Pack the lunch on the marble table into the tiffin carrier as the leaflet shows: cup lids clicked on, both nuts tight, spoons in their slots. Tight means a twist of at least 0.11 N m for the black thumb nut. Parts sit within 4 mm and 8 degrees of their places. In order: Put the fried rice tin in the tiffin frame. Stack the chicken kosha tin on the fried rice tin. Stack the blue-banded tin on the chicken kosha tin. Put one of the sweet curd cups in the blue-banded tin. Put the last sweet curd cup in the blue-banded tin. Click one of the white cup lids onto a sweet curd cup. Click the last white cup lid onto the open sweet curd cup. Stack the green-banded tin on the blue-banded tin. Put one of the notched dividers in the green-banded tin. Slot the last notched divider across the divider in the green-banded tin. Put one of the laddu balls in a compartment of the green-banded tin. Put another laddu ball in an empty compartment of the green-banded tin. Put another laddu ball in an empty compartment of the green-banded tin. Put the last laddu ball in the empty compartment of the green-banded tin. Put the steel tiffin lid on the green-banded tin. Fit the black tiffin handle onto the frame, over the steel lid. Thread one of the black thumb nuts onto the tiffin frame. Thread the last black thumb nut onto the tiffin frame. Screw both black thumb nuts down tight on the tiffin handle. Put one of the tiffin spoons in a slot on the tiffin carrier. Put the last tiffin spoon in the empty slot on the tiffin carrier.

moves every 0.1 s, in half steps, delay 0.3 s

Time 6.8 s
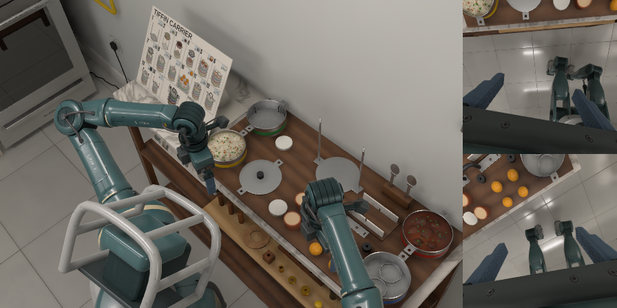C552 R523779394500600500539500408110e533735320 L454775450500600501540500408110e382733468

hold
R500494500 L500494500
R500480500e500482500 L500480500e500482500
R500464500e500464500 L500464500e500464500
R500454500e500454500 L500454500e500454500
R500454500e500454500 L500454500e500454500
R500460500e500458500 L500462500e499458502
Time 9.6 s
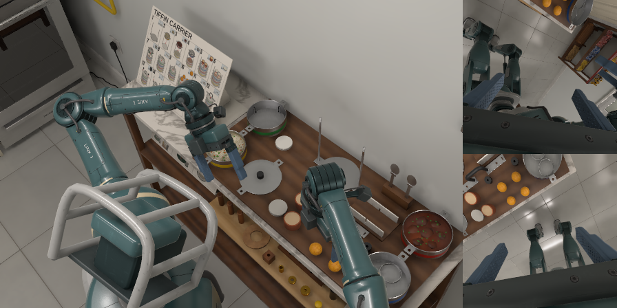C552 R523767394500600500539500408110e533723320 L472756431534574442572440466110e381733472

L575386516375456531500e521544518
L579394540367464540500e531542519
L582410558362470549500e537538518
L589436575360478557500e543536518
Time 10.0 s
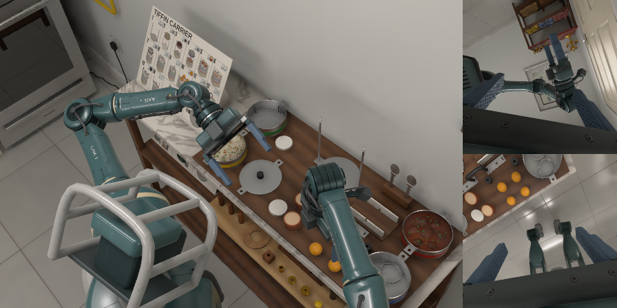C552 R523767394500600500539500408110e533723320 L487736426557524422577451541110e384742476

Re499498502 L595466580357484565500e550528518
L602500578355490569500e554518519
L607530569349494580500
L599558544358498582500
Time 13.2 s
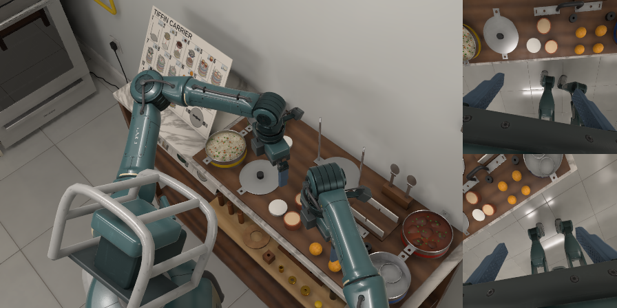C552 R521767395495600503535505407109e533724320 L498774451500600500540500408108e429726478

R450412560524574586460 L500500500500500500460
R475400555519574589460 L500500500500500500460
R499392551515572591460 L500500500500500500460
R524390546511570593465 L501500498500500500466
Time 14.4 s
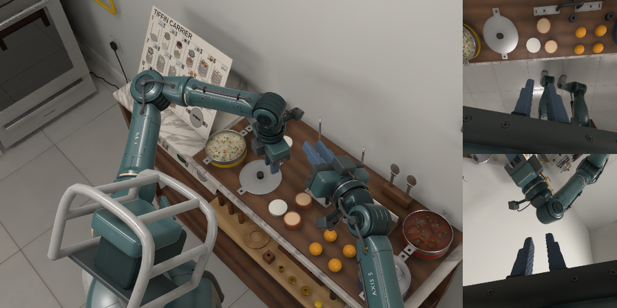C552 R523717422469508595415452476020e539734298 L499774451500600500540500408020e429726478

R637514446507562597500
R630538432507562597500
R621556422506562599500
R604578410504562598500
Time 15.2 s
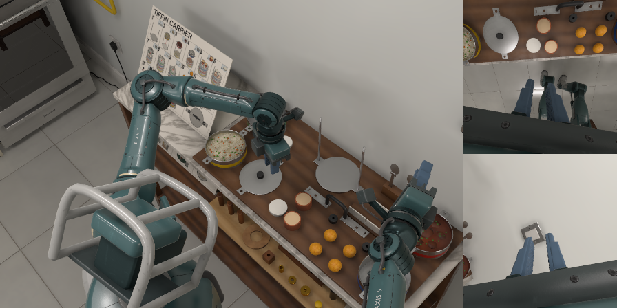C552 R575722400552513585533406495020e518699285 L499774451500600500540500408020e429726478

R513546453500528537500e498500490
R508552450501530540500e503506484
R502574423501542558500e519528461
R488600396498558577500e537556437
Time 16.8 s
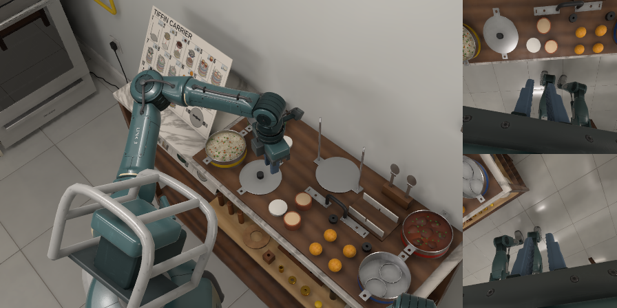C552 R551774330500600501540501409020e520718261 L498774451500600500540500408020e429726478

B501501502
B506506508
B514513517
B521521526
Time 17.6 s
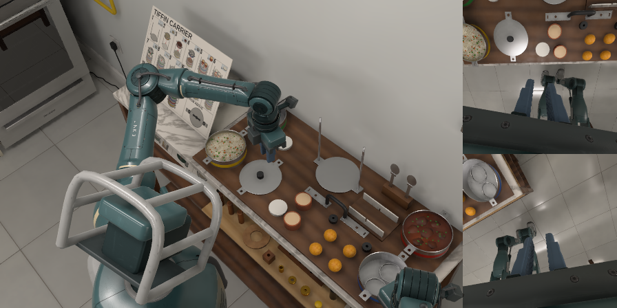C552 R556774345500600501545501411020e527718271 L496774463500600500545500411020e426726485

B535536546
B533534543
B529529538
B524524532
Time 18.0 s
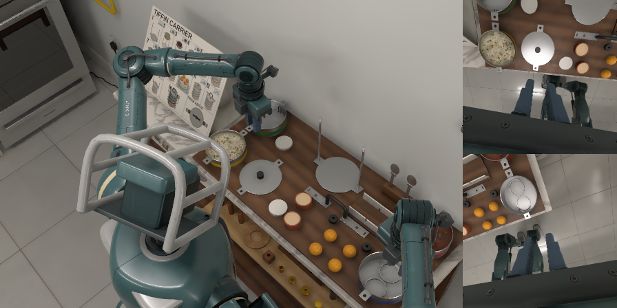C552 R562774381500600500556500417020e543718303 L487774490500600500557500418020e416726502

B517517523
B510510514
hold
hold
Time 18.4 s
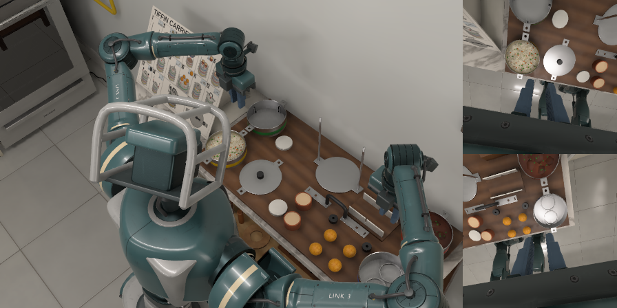C552 R563774411500600500565500424020e553718333 L477774512500600500565500424020e404726516

hold
hold
hold
L500522497503496503500
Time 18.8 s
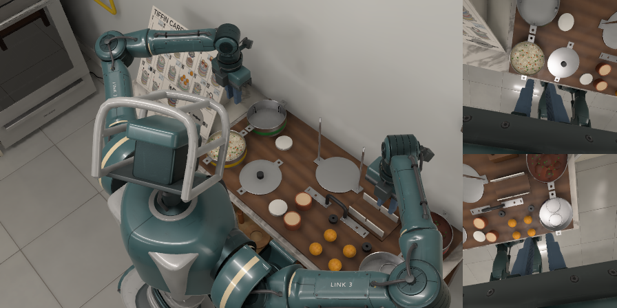C552 R563774414500600500566500425020e555718340 L476774514500600500566500425020e401726519

L500548494506492505500
L499580489508486509500
L498602487509482511500
L497614485511480512500e536520510
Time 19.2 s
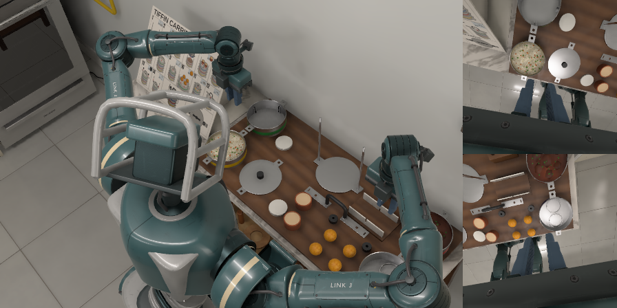C552 R563774414500600500566500425020e555718339 L476777513499600501568502426020e402726519

L497614485512480510500e549518507
L497612485512480513500
L497608485511480512500
L498586490506486508500
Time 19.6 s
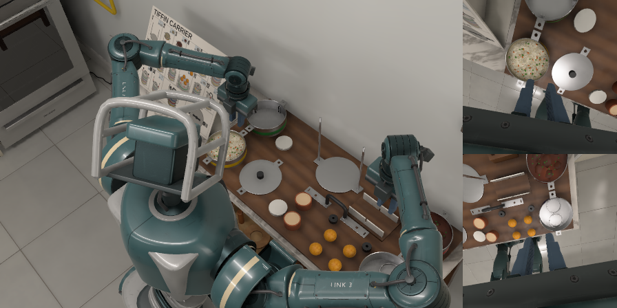C552 R563774415500600500566500425020e555718339 L475799511490599508576513436020e408730521

L500560494503494503500
L498530499
L500510500
hold
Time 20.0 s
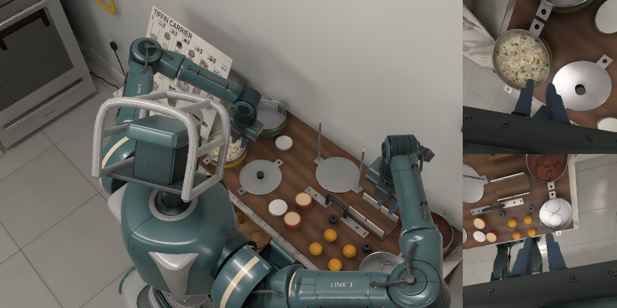C552 R563774415500600500566500425020e555718340 L475819508481597512582523447020e419736522

hold
hold
hold
L501498498
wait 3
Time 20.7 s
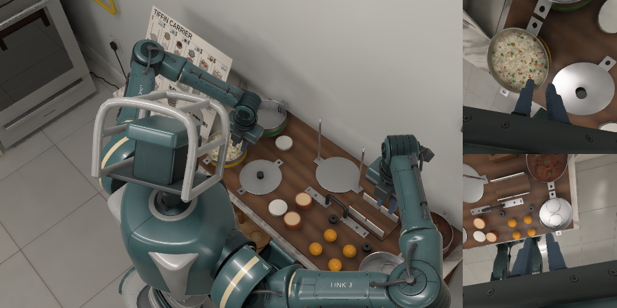C552 R563774415500600500566500425020e555718339 L475822508481597512582522447020e420738522

L503520505
L504540511e516512500
L504548511
L505544510500498500500
L503538503
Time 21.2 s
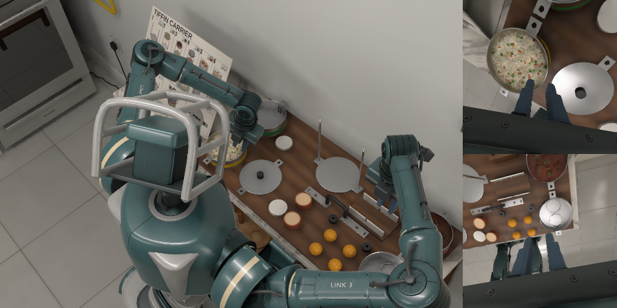C552 R563774415500600500566500425020e555718340 L475823509482597512582522447020e421739522

L502530501500500500480e503524503
L500518500
hold
hold
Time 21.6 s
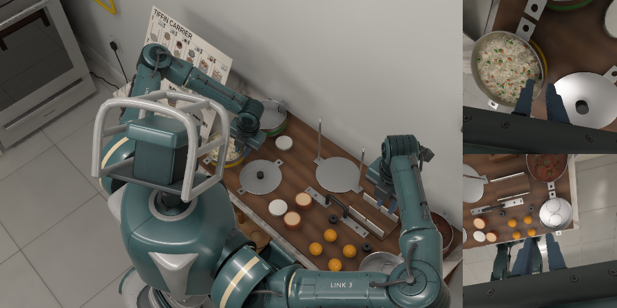C552 R563774415500600500566500425020e555718339 L476832510481597512582523448020e424743522

hold
hold
hold
hold
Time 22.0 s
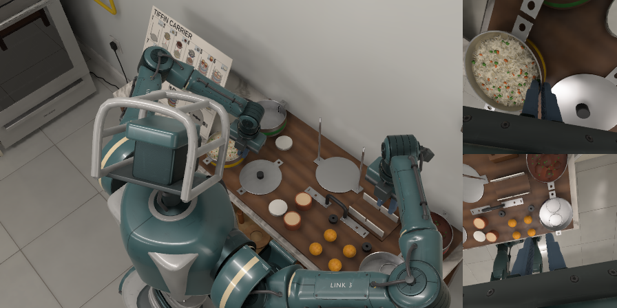C552 R563774415500600500566500425020e555718340 L477834510481597512582522448006e424745523

R511518509497494497500 L499484502
R523540519494488495500 L499460502
R535564532491480492500 L502428501
R545580540491474489500 L501404498
R552592544490472487500 L502392501
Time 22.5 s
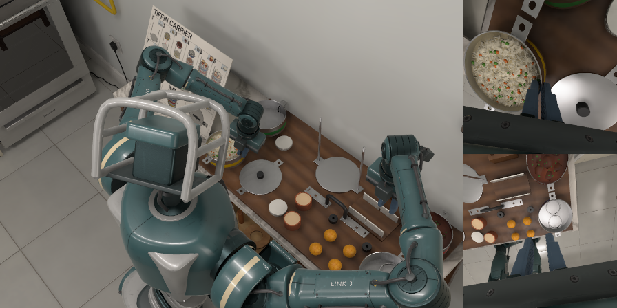C552 R564777416501600499568499427020e555719340 L476832510482598512582522448006e423745523

R554594545489470485500e520540572 L502390501e484450491
R554594548490470484500e518544572 L500390500e486448488
R552596547493470484500e512542573 L501390498
R545592540494476485500 L500392500503500503500
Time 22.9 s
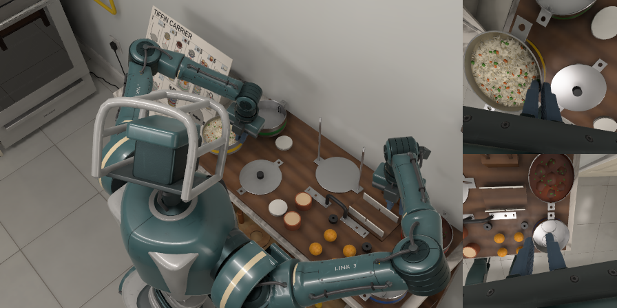C552 R574794424509599492580488441020e559722353 L476813510482598512582522447006e418737522

R534586531495480488500 L502392501
R520574517e509556526 L507390498
R509556508e508546509 L514394493502502501500
R504530501 L531408485502514501500
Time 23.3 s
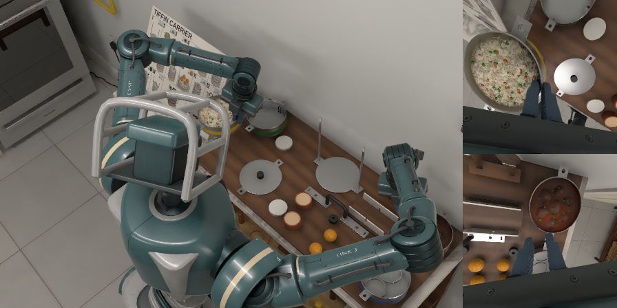C552 R584813432521597488588476458020e562731368 L476790510482598512582522448006e415728520

L550426474502532501500
L571450466502554501500e566468477
L587472458502568501500e576476475
L597488453502572501500e582486475
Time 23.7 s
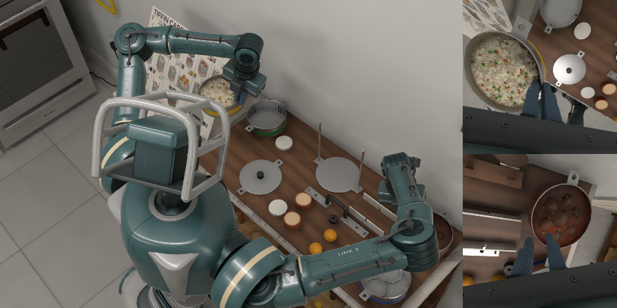C552 R586823434523597488589474461020e564740372 L481769508483598514578522442006e416719517

L597498451502570501500e583496473
L597500451502568501500e580500470
L598500449502568501500e580504468
L601498449501568498500e576506465
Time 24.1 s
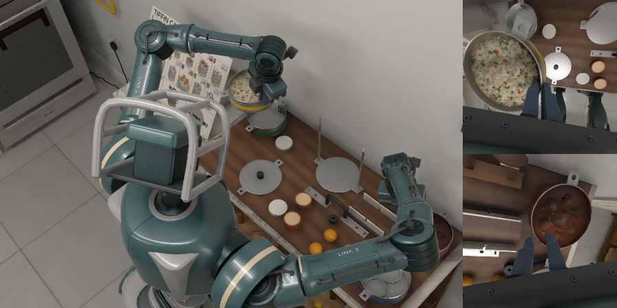C552 R586823434523597488589474461020e564740372 L499764499491597521542523412006e431715512

L598500449501568498500e572508461
L597508451503570500500e566514462
L590518453503570500500e562522466
L578536461501558498500e550526474
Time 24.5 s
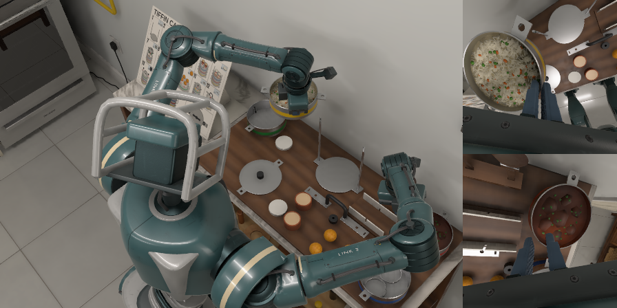C552 R586823434523597489589474461020e564739372 L520764488502597523495523403006e448716505

L559554471503540497500
L537572481503522497500
L519578490
L507568498
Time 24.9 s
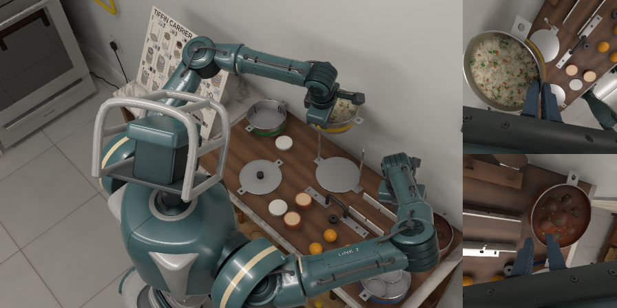C552 R586823434523597489589474461020e564739372 L537770478512597520452523415006e461720498

L502550501
L499524502
hold
hold
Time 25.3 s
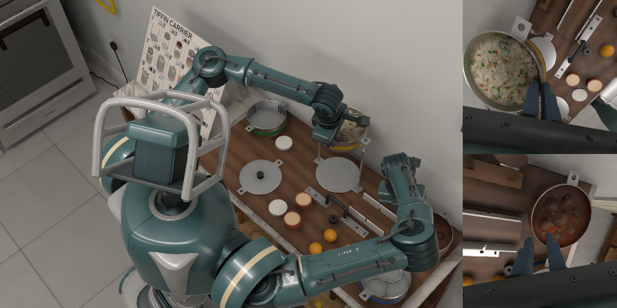C552 R586823434523597489589474461020e564740372 L541785476514597519447524419006e465728497

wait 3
R498500499
hold
L500498500504500498500
hold
hold
R502518504500502500500 L500504500497502500500
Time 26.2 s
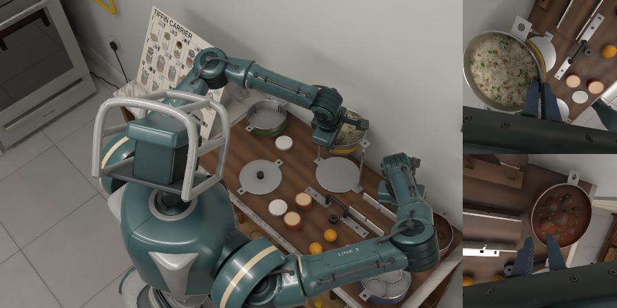C552 R586823434523597489589474461020e564740372 L541787476514597519447524418006e466730498

R505538510500504500500 L500510500495502503500
R505548510 L499510502495502503500
R504542508500502500500
R502536504
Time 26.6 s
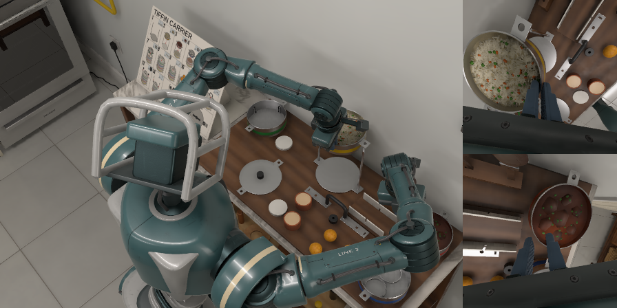C552 R586824434523597489588474461020e564740372 L541788476514597519447524419006e466730498

R500530503500500500480
R500518500
hold
R498502499
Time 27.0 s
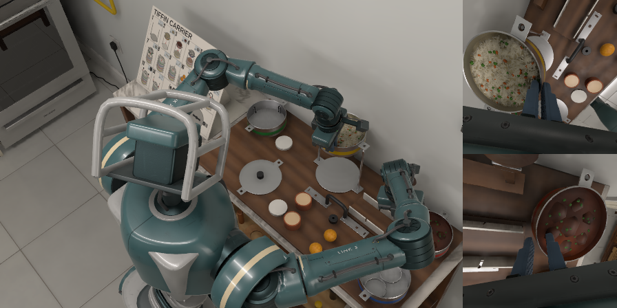C552 R587833436522597488588474459020e563746376 L540789476513598516446520419006e466732499

hold
hold
L500500500e500494497
L500504500e503496497
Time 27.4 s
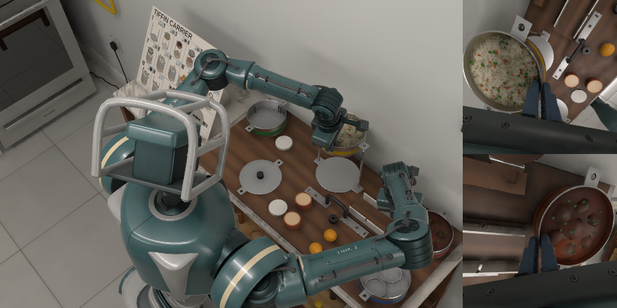C552 R587835436522597488588475459006e563747377 L540789476513598516446521419006e466732499

L500506500e500500500
L500508500e499502502
L500506500e500500500
hold
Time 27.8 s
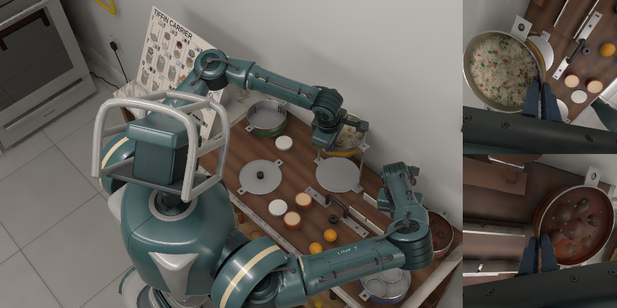C552 R587835436522597488588475459006e564747377 L540790476513598516446521419006e466731498

hold
hold
L500516500
L500538500
L500560500
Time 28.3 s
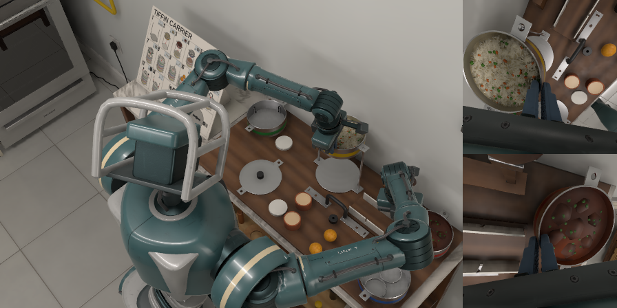C552 R587835436522597488588475459006e564747377 L540792476513598516446521418006e466732499

L500570500
L498580499504500498500e507534501
L498582499e510536498
L500584500501500498500e511540496
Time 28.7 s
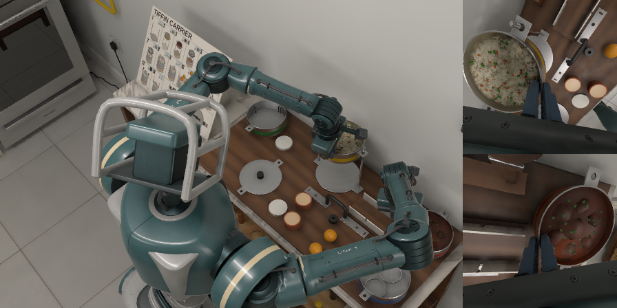C552 R587835436522597488588475459006e564747377 L541799476513598516446521419006e467736499

R500500497 L500584500e508542496
R500482497 L500574500e511540493
R500458497 L498562499e508534494
R502422501e498454490 L500542500e505524494
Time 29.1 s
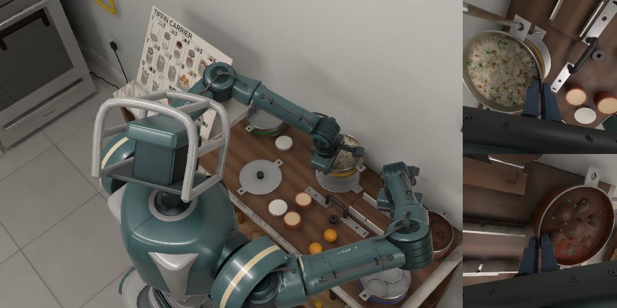C552 R587835436522597488588475459006e564747377 L540817476513598517446521419005e469744499

R499398502e496444486 L498524499e504514495
R499386502e494444482 L498508499e501504498
R500388500e493448481 L497506500500500500514e502502501
R502388501e492452485
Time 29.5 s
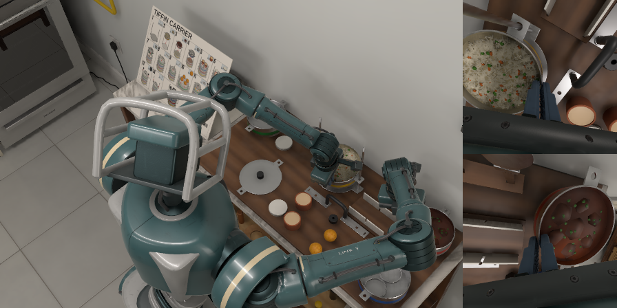C552 R587828436521597488588476459006e564743375 L541831477513598517446521419004e470752498

R500388500e489452488
R499386502e486452491
R497388500e485454493
R489390504e484456497
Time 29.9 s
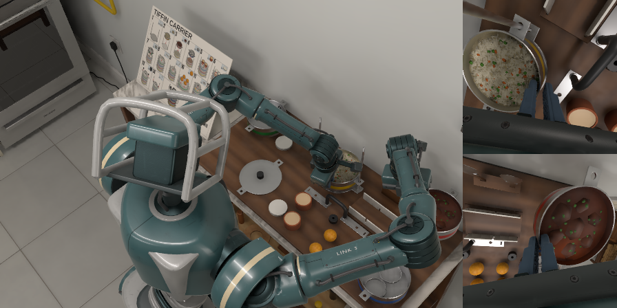C552 R587805436521597488588476459006e562732371 L540832477513598517446521418016e470753498

R475396505500498497500e482454500 L500498500
R451408511500490497500e480456502 L497476500
R429424516500480497500e480460502 L490450505500498500500
R409450521500472497500e483468504 L468424520497486500500
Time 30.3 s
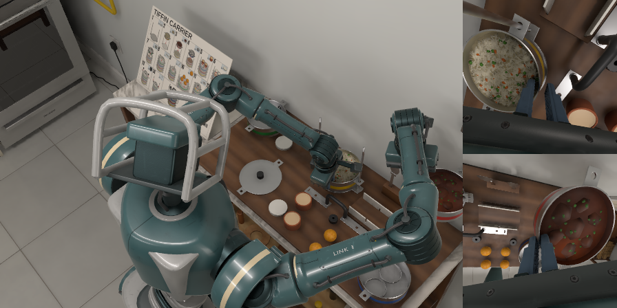C552 R586782436521597488588476459006e559723369 L540832477513598517446521419018e470753498

R401472524500468497500e485474511 L440416533495474503500
R397490529498468499500e485480521 L419418544492464504500
R398496537498468499500e483482533 L408430550492460504522
R405498551498468499500e479484550 L402434554492458504500
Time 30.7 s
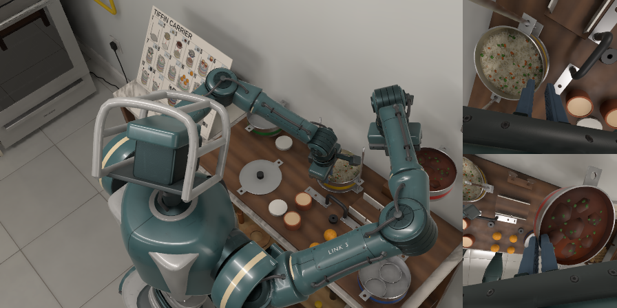C552 R572767439523597492592475470006e556715369 L538823478512598517449521416018e467747501

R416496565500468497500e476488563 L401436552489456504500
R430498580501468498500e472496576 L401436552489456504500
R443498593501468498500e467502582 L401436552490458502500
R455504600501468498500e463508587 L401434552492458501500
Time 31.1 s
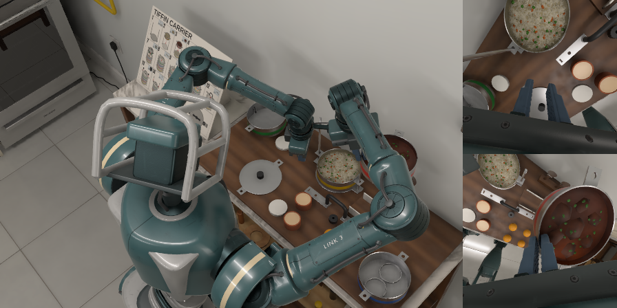C552 R551766448524597497597476493006e552711376 L520808488506599514473515405027e450737512

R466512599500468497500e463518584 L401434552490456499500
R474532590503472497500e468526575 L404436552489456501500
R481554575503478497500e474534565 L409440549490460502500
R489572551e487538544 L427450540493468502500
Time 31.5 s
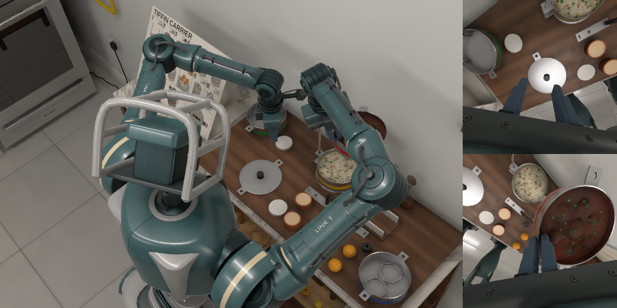C552 R539766466524597502596476516005e546712393 L499794499503600507503507400040e428732520

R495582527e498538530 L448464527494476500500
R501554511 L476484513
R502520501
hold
